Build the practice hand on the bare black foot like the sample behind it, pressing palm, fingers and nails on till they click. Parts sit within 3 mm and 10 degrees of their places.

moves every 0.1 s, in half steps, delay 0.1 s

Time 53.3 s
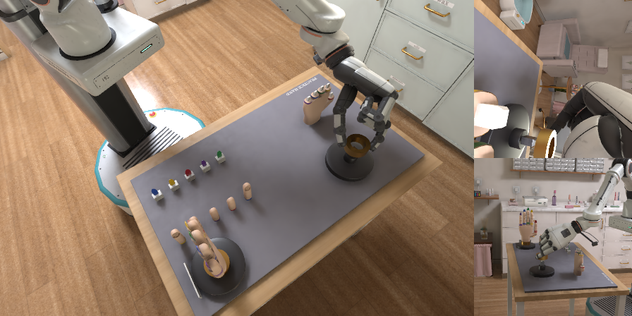C558 R564633344484566427598501479031t521531676i521601678m509564588r485561579l469559572e457531414

R506502500
R514506501
R517506501
R513502499
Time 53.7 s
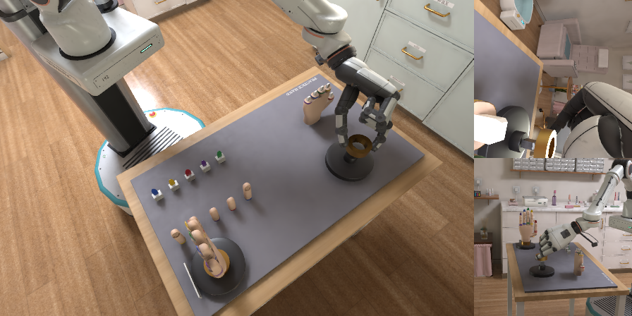C558 R566635344483566427598501479031t521531676i521601678m509564588r485561579l469559572e458533414

R506500500
R503500500
R500512500
R497526500
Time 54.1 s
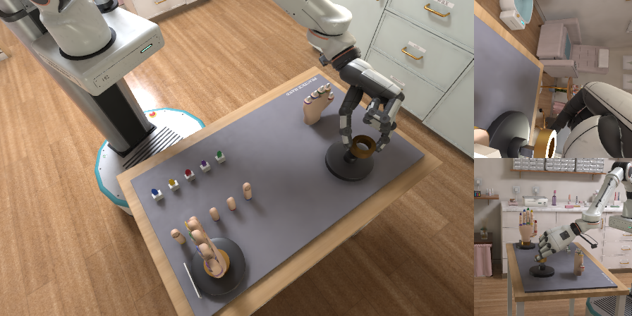C558 R568635344483566427598501479031t521531676i521601678m509564588r485561579l469559572e459536415

R496532501
R494536500
R494536500t510517497
R493538501
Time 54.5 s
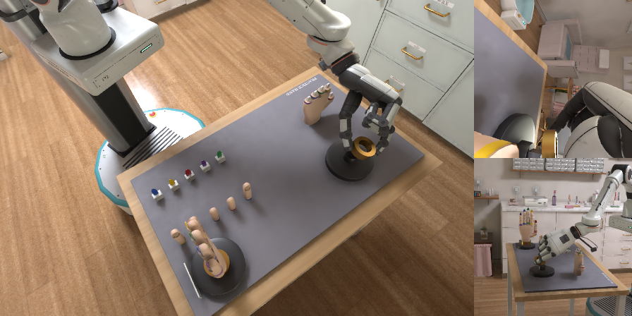C558 R569640344483565426598501479030t512531676i521601678m509564588r485561579l469559572e460539414

R493540501t511519497
R501522502t505517497i501492498
R501514502
R502514499t508516498i500496500
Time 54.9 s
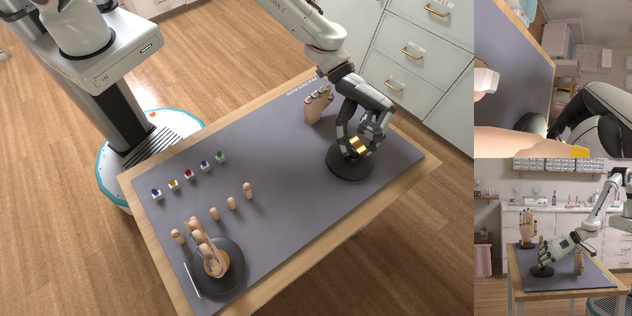C558 R568646345483566426598501478015t515537675i524583674m509564588r485561579l469559572e461543414

R500514497t510518497
Rt509518497i500495499
Rt510519497i501494499
Rt510519497
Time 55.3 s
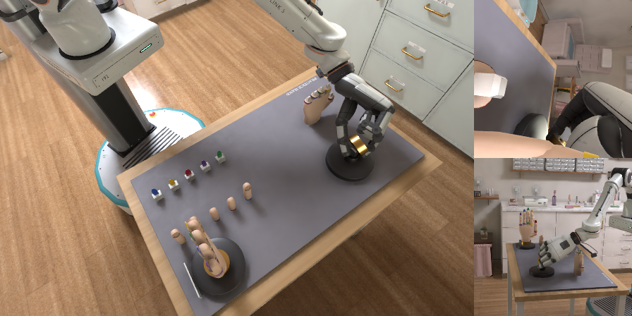C558 R568646345483565426598502478014t513538675i523581675m509564588r485561579l469559572e462543414

R502506496t510520496i501494498
R502482496i501493498
R502454496t510521496
R504436499t505520496
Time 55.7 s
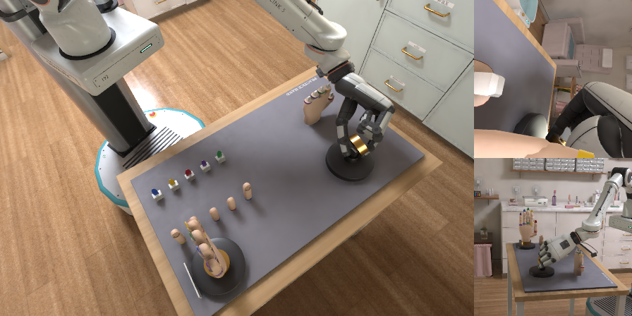C558 R567644344482566427598502478011t519539676i524579675m509564588r485561579l469559572e461540414

R505436503t500519496i500495499
R504458505t499515496i500493498
Rt498503500
R496498498t498501501i501495499
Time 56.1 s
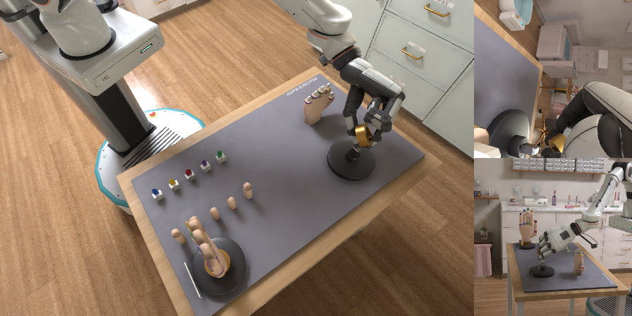C558 R568635345484566427598501479000t520553674i524577675m509565587r485561579l469559572e459535415

Rt498501500i501495499
R497494500t498504499i501494498
R497484500t498506499i501493498
R497470500
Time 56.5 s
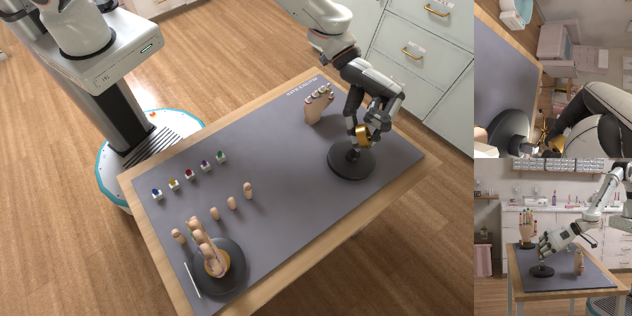C558 R568634345483566427598501479000t518550675i524576675m509564587r485561579l469559572e459535415

R492454497
R482450489501504502500t499507498i501492497
R456470474503508500500
R433498460503512500500
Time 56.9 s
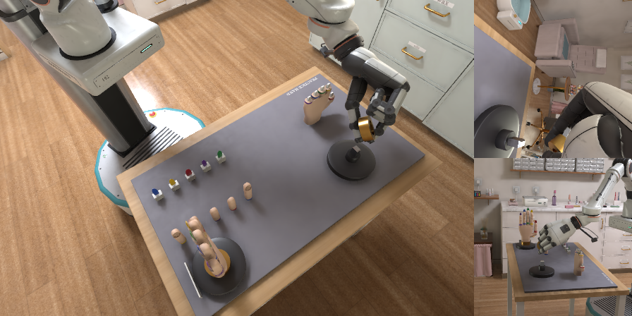C558 R566626343482566427597501477000t516551675i524576675m509564587r485561579l469559572e455527414

R417518450501516502500t499507498i501491497
R413526449501518502500t499509498i501489497
R407530446503518500500t500507498i501491497
R409532447503518500500t500509498i502489496
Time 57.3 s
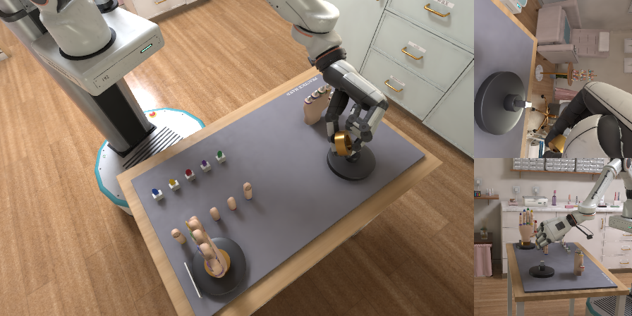C558 R547630332474567431594502466000t515550675i524575676m509565587r485561579l469559572e451522409

R417540453503516497500t501508498i502491496
R432550461502514499500t500510497i502490496
R456568477502510499500t501508498i501492497
R481578490500506497500t500508498
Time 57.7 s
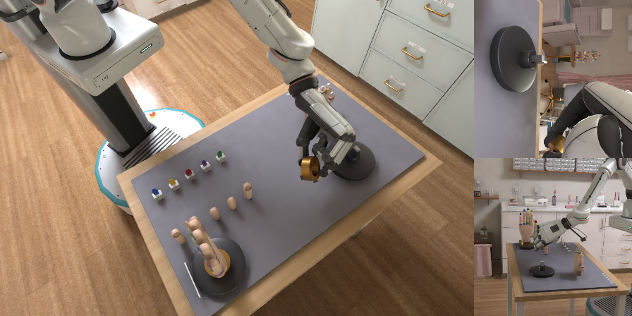C558 R531641323468569436590501456000t516551675i525574675m509565587r485561579l469559572e450524403

R493562498t500509498i501491497
R497540500500502500500t500511497i501489496
R498516501t500512497i502488495
Rt501507498i501493497
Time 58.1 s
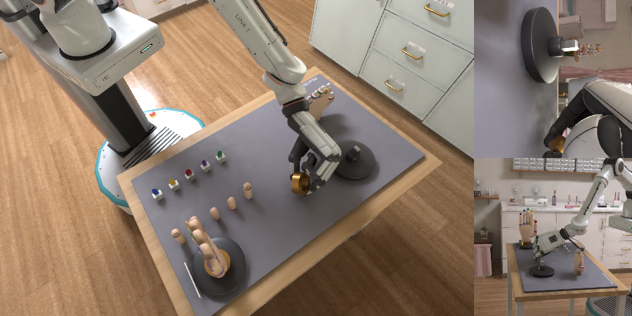C558 R530653322467570436589500454000t515551675i525574675m509565587r485561579l469559572e453530402

R498498501
hold
Rt500506499i500495498
Rt500502499i500498499m500500501
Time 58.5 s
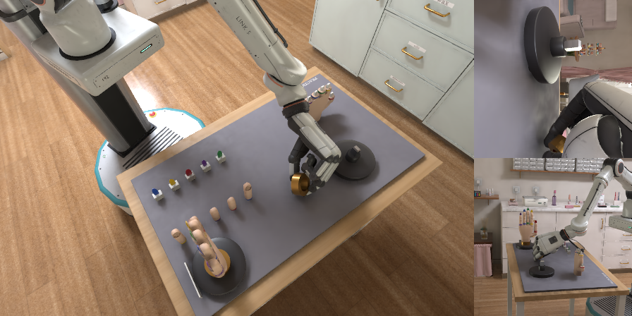C558 R530653322467570436589500454000t516550675i525574675m509565587r485561579l469559572e453531402

Rt500499500i501500500
Rt500499500i500501500
Rt500499500i500502500
Rt500498500i500503500
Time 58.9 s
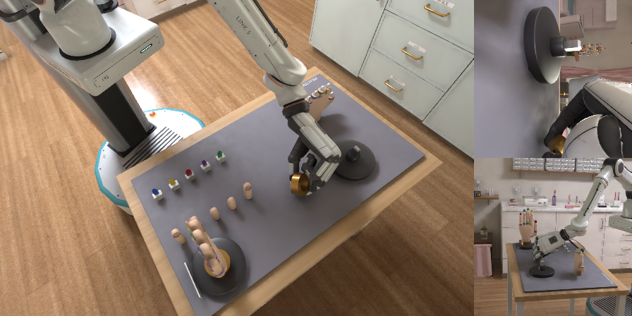C558 R530653322467570437589500454001t516548675i525576675m509565587r485561579l469559572e453531402

Rt501495500i499508501m500499503r500499502l500499502
Rt503487500i497519502m500498506l500500504
Rt504481501i496529503m500499509r500497508l501498504
Rt503481501i496534501m500498512r500498506l502497508
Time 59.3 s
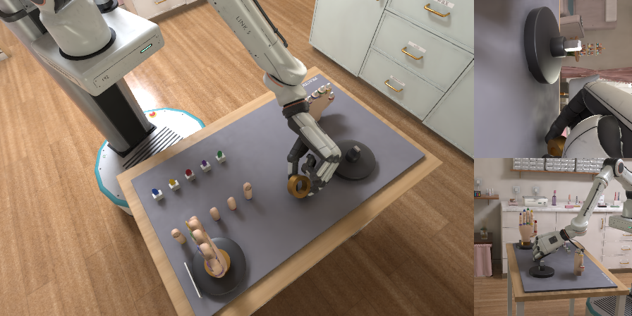C558 R530653322467570437589500454016t518539676i523589677m509563592r485560582l468559575e453531402

Rt502483501i499524500m500500507l501498505
Rt501484500i500514500m500499507r500500503l500501504
Rt501489500i501504501m500500504r500500503l501500503
Rl501499504
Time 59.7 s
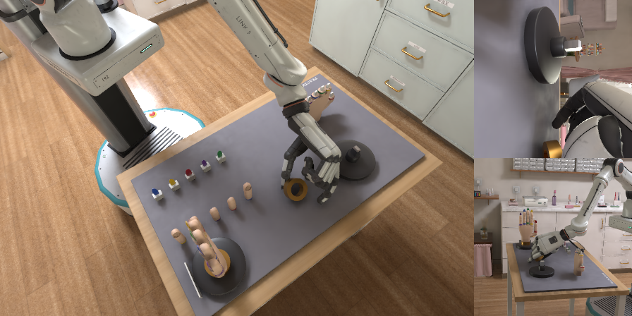C558 R530653322467570437589500454052t521517677i521619678m509562603r486558588l469557581e453531402

Rm500500502r500500503
Rm500500501r500500503
hold
Rr500500502
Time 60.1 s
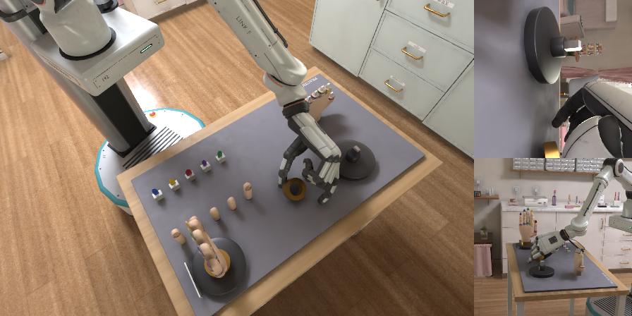C558 R530653322467570437589500454056t521513677i521619678m509562605r486558592l469556585e453531402

hold
hold
hold
hold
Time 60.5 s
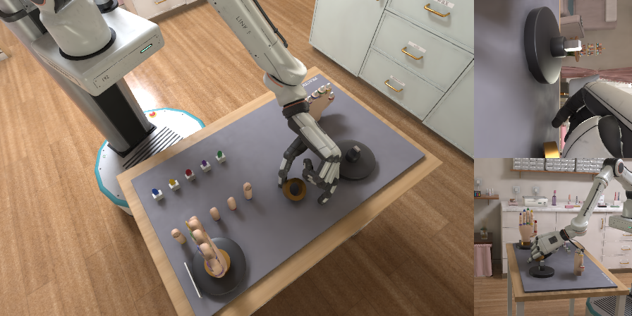C558 R530653322467570437589500454056t521513677i521619678m509562605r486557594l469556585e453531402

hold
hold
R497496500
hold
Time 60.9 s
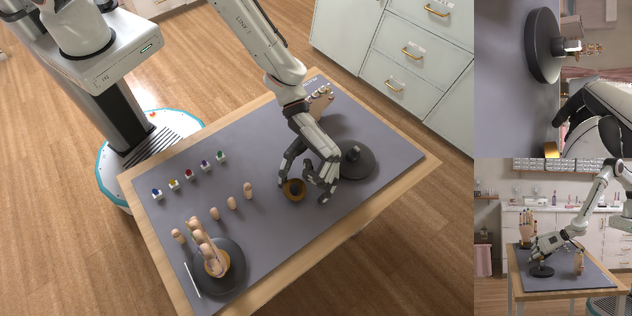C558 R530653322467570437589500454056t521513677i521619678m509562605r486557594l469556585e453531402

R497496500
R497496500
R496494501
R494496502
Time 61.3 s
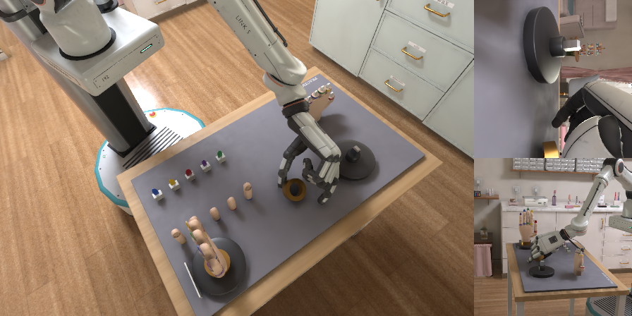C558 R529653322467570437589500454056t521513677i521619678m509562605r486557594l469556585e453530402

R493498504
R493498504
R491496502
R490498504
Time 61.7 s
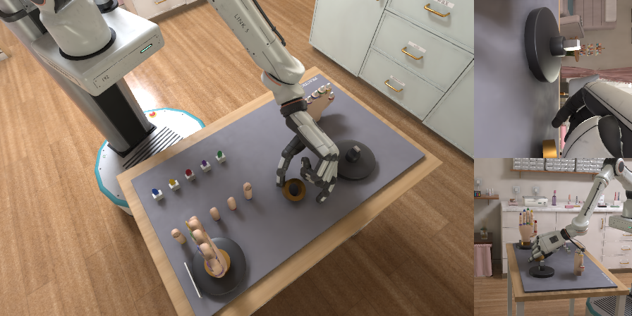C558 R528653323467570436589500454056t521513677i521619678m509562605r486557594l469556585e453529402

R490498504
R490498504t500501500
R490498504
R490498504
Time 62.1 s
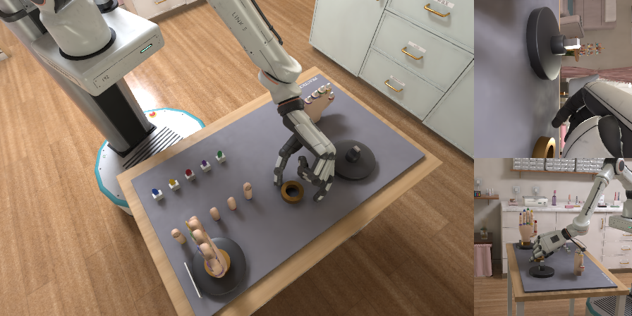C558 R526653324467570436589500454056t521513677i521619678m509562605r486557594l469556585e452528403

R493498504
R494498502
R494498502
hold
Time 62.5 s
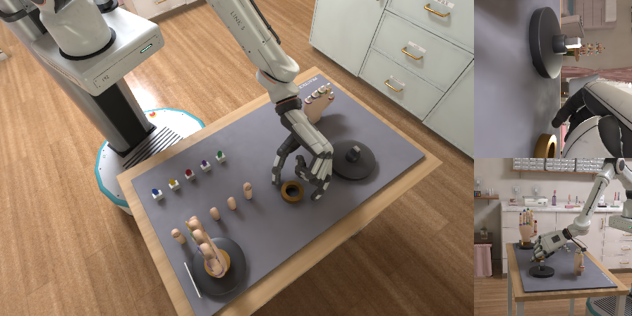C558 R525653325467570436589500454056t521514677i521619678m509562605r486557594l469556585e452527403

hold
hold
R491498492499500498500t500505500i500496500
R487500488
R489500491t500505500i500496500
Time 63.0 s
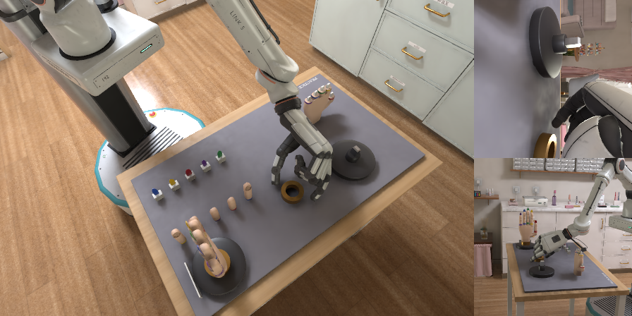C558 R524653324467570436589500454052t521516677i522617678m509562605r486557594l469556585e451527402

Rt500504500i500495500
Rt500504500
Rt500504500i500495500
R499498498t500504500i500495500
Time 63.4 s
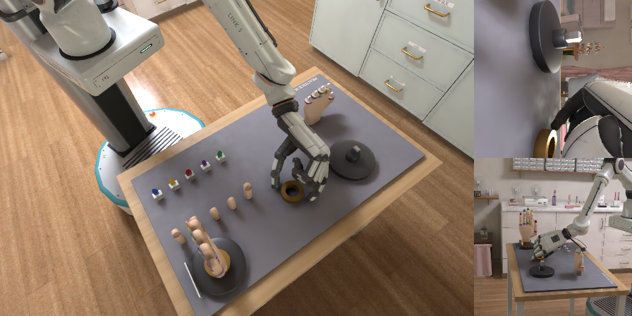C558 R524653323467570436589500454044t521521677i522611678m509562605r486557594l469556585e451527402

Rt500504500i500494500
R497498500t500504500i500494500
Rt500504500i500494500
Rt500504500i500494500
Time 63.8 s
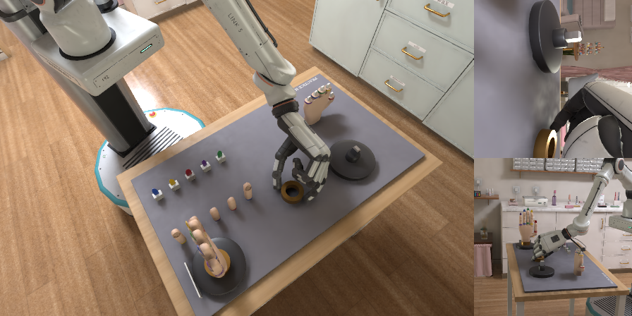C558 R524653323467570436589500454036t522526677i522605678m509562605r486557594l469556585e451527402

Rt500504500i500494500
Ri500495499
Rt501511498i501489497m500500496r500500497l501500497
Rt502518497i502483496m500499495r500500496l501501496
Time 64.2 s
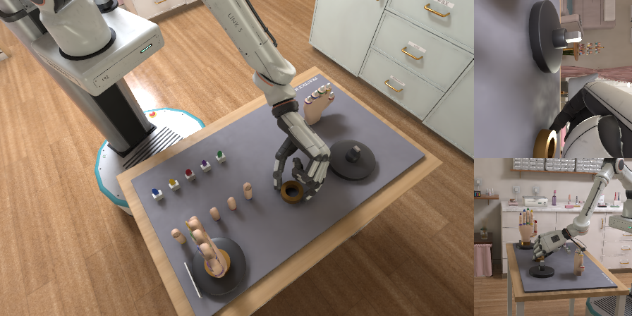C558 R524653323467570436589500454033t521527677i522601678m509562605r486557594l469556585e451527402

Rt502520496i502482496r500500496
R497496500t502520496i502482496m500500495r500500496l501501496
R497486500t501520496m500500495r500500496
R501474502r500501496l501501497
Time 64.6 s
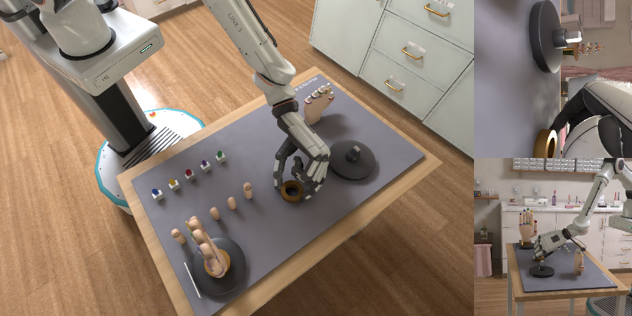C558 R524653323467570436589500454031t522528676i522600678m509561600r486557589l470557580e451527402

R511456506498500501500m500500496r500501496l500501497
R522444513m500500496r500501496l500501497
R540434521496500501500
R555434529496500501500t502520496m500501496r500501496l500501497
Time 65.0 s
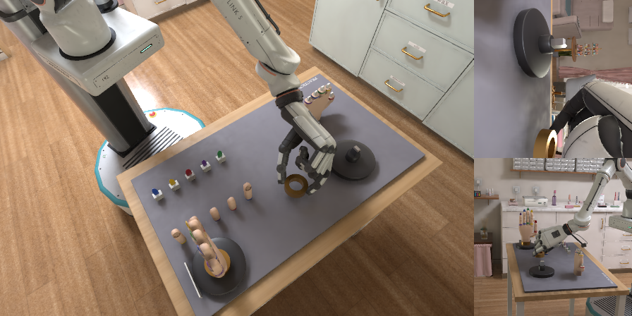C558 R527642325467569435589500454031t521529676i522600678m509561593r486558583l470558576e450522405

R566434533496502501500
R567436534497502500500
R571452536m500502499r499502499l500501499
R577468539502500499500
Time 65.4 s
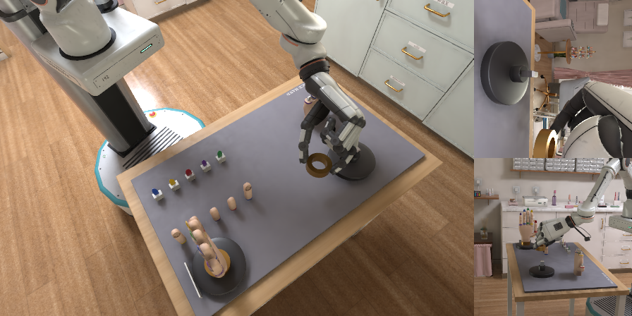C558 R542629332466567434589499454031t521529676i522600678m509562590r486559580l469559573e453523411

R581492541503500500500
R581508541504498499500
R571522536506498498500
R556526528505498496500
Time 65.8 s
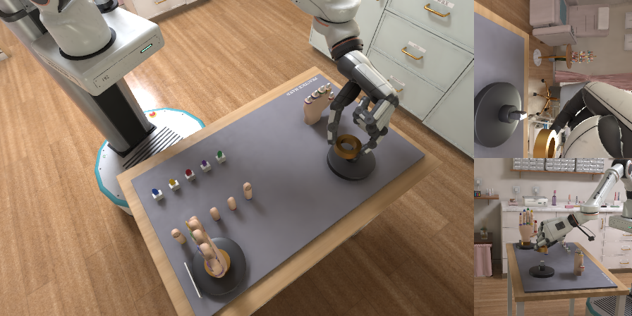C558 R560628342466569436589501454032t521529676i522600678m509564589r486560580l469560573e460538415

R533526516
R512520505
R503510500500498497500
hold
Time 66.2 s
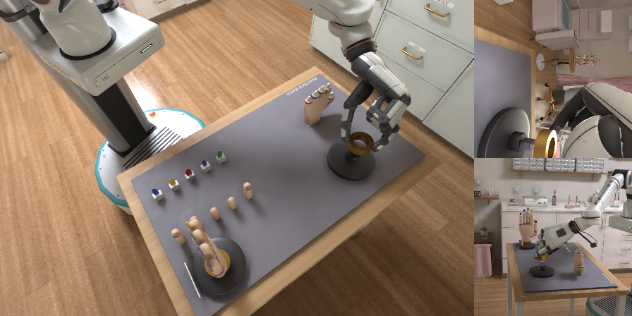C558 R567634345467570437589501454032t521529676i522600678m509564589r486560580l469560573e463546416

hold
R496498498
R496498498
R494500500t503520496r500501499
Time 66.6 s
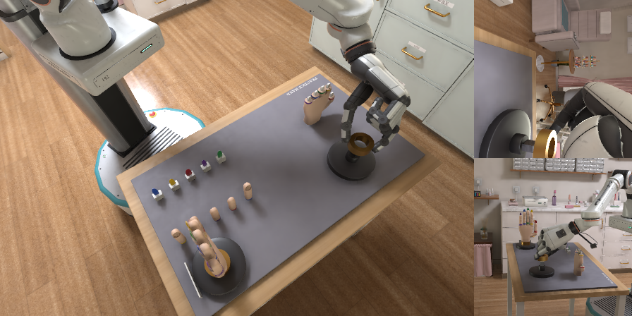C558 R567634345468571437589500454032t521529676i522600678m509564589r486560580l469560573e462546416

R492502499500500497500
R492502499
R494502500499500498500
R497514500
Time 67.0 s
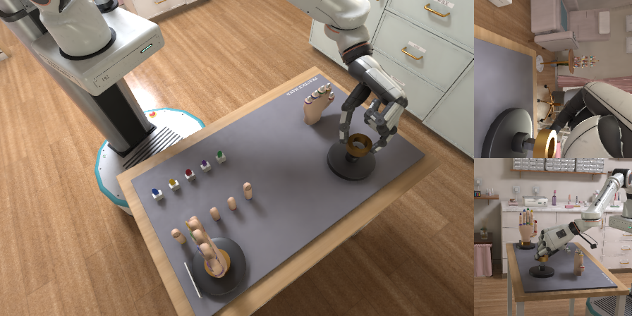C558 R566635345469571437589499454032t522529676i522600678m509564589r486561579l469560572e462544416

R497528500
R497530500
R497524500
R497522500
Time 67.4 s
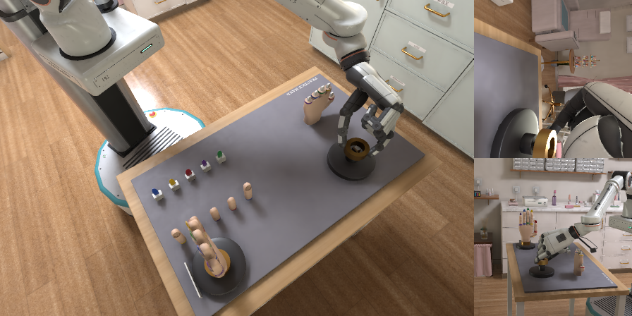C558 R566641345468571437589499454032t522529676i522600678m509564589r486561579l469560572e463549416

R497522500
R497520500
R497516500
R497512500
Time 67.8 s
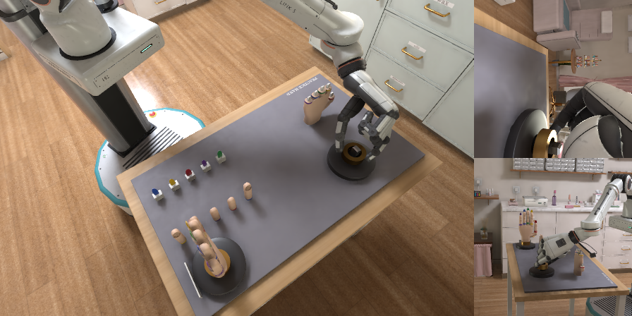C558 R566646345468571437589499454032t522529676i522600678m509564589r486561579l469560572e464552416

R497508500
R497502500
hold
hold
R497500500t502510499i501491499
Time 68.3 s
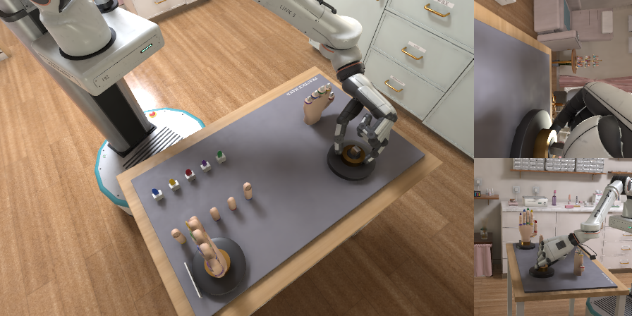C558 R566648345468571437589499454032t521529676i522600678m509564589r486561579l469560572e464553416

R497502500t501500500i500499500
Rt500499500i500501500
Rt500498500i500501500
R496502498t500498500i500502500
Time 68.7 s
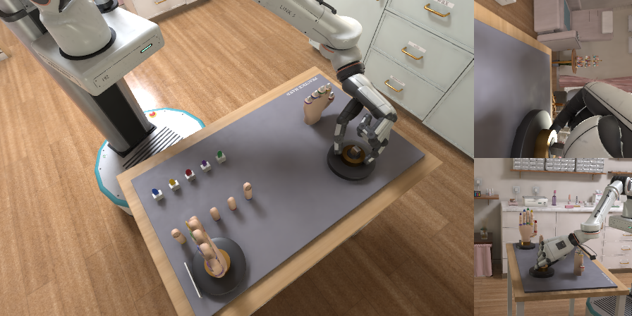C558 R566648345468571437589499454034t521527676i522602678m509564589r486561579l469560572e464554416

R497502500t501497500i501503500
Rt501491500i500511500m500498506r500498505l501497503
R497500500t501490500i500513500m500499508l500498504
R497486500t502491500i500513500m500500508r500497510l501497508
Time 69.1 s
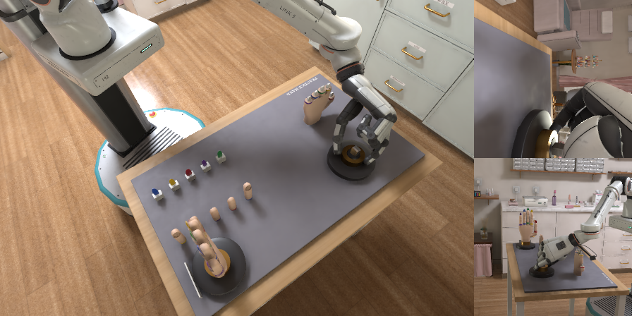C558 R566648345468571437589499454042t520522676i522608678m509563593r486560582l469558574e464554416

R497466500t501495500i500508500m500500508r500499506l501499504
R497440500t500501500i500501500m500499507r500500505
R497426500t500504500i500496500m500499506r500500503l500500502
R497420500500506497500t500504500r500500503
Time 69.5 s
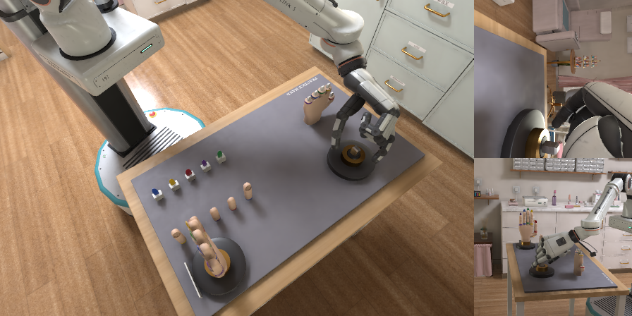C558 R566640345469571436589499455052t522516676i522617678m509562603r486558590l469556580e462546416

R494422505500512494500r500500503l500500502
R485434526505520493500r500499502l501500502
R475446548506526492500r500499502l501500502
R462460573506530495500
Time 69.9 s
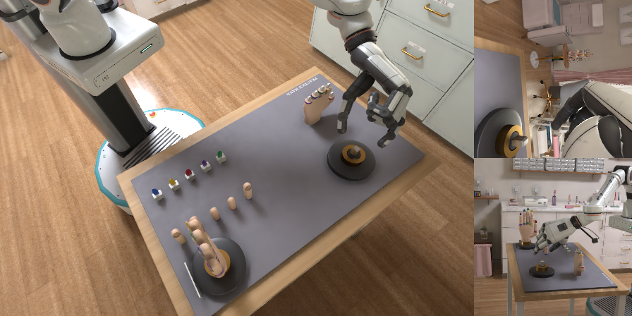C558 R564625349466574442583496445047t522519676i522614678m509562605r486557593l469556583e460537419

R452472587507532499500l500499502
R450478594507534499500
R451478593507534499500
R453484586508532501500l501500500
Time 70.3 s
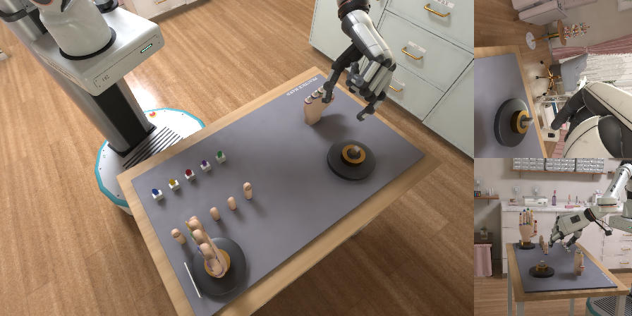C558 R555620366458578453570496429047t522519676i522614678m509562605r486557594l469555585e459532425

R458492577507528502500
R471506549504520502500
R484512524
R492510507501504502500
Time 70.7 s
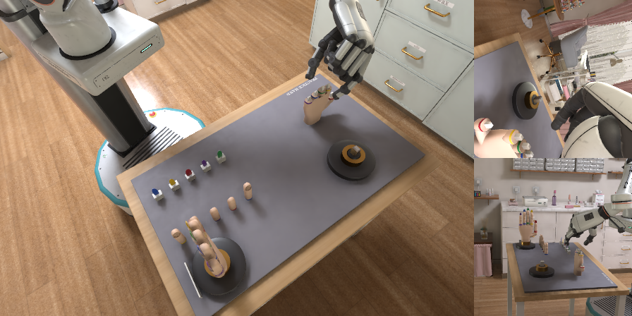C558 R546619382451580466555499416047t522519676i522613678m509562605r486557594l470555585e459530431

R496504501
hold
hold
R500500506501502502500t500503500i500497500
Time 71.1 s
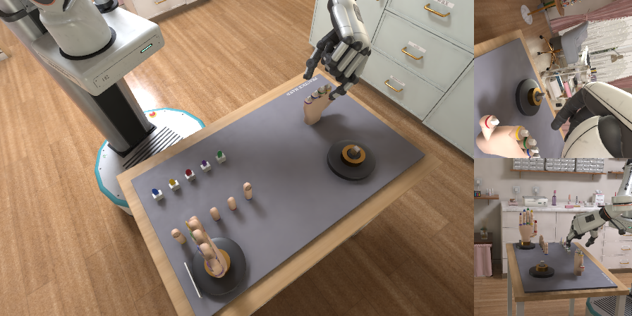C558 R546620383450580467554499416047t522519676i522613678m509562605r486557594l470555585e459531431

R501506510503502503500t500505500i500495500
R499522508
R497538503t500504500i500495500
R497546500t500504500i500495500
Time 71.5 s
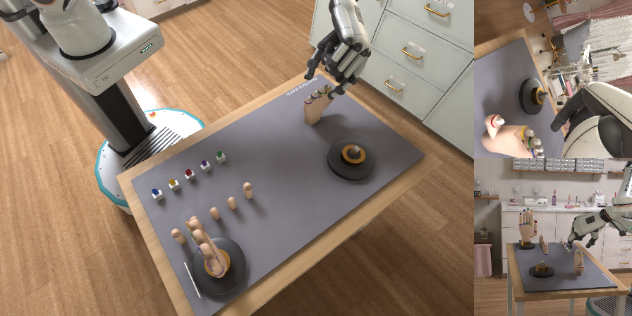C558 R547622385448580468553501415041t522523676i522609678m509562605r486557594l470555585e460534432

R497544500
R497532500t500504500i500496500
R497518500t500504500i500496500
R497506500t499504500i499496500
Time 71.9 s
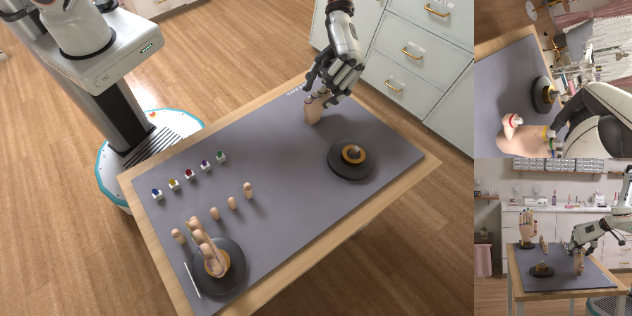C558 R546633385448579468553501415033t522528676i522604678m509562605r486557594l470555585e462540432

R497500500t500504500i500496500
Rt500504500i500495500
Rt500504500i500495500
Rt500504500i500495500
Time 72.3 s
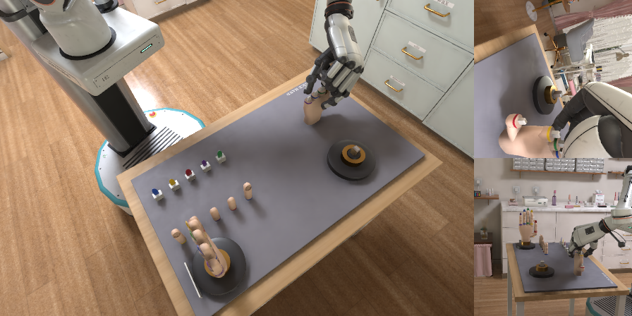C558 R546633385448580468553501415026t522533676i522598678m509562605r486557594l470555585e462540432

Rt500504500i500495500
Rt500504500i500495500
Rt500504500i500495500
Rt500504500i500495500
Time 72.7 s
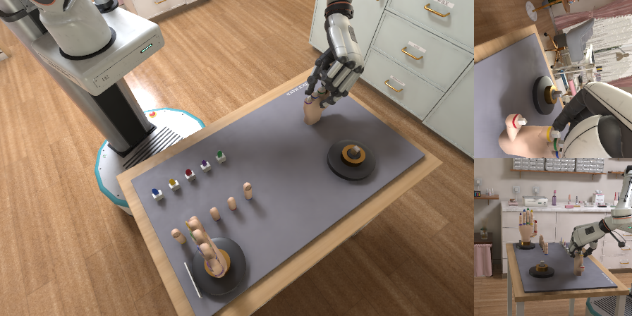C558 R546633385448580468553501415019t522538677i522593678m509562605r486557594l470555585e462540432

Rt500504500i500495500
Rt500504500i500495500
Rt499504500i500494500
Rt500504500i500499500
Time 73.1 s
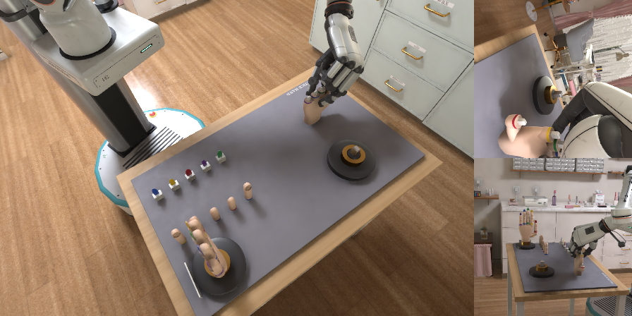C558 R546633385448580468553501415011t522542677i522588679m509562605r486557594l470555585e462540432

Rt500507498i501491497r500500499
Rt502525492i504474490m500500497r500501496l500501497
Rt504541483i508458480m500499495r500500496l501500496
R497496500t505546479i509454476r500500496l501501496
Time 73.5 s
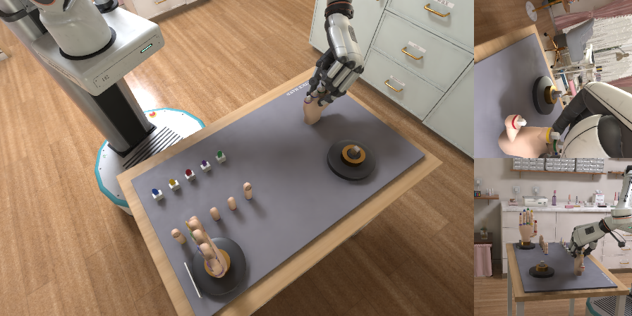C558 R546633385448580468553501415008t522544676i522586678m509562605r486557593l470556584e462540432

R497484500t505546479m500500495r500500496l501501496
R497470500m500500495r500500496
R499452498500498500500t505545480i509453476r500501496l500501497
R500442497498494501500m500500496r500501496l500501497
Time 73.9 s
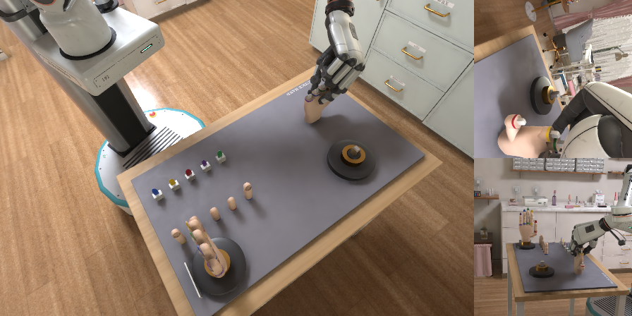C558 R546629385449580468554501416006t522546676i523585678m509562597r486557587l470557578e461536432

R502450493494484502500m500500496r500501496l500501497
R502470487491476502500
R505484482490470504500m500500496r499501497l500501497
R507490478488466505500
